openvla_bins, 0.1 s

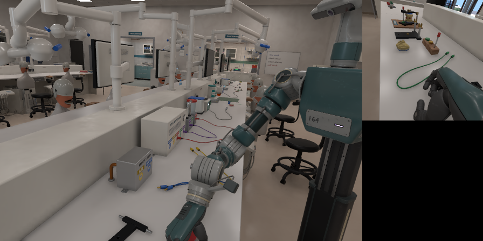R 26 332 484, 19 98 -9, -83 11 -54, 13, tips 17 27 107, 17 67 107, 6 43 74, -10 40 66, -21 39 59. Base. Camera 1385, 6 -96 -27

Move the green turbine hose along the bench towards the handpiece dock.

128 132 122 128 123 126 35 128 128 128 128 128 128 128 128 128 128 128 128 128 128 128 128 128 128
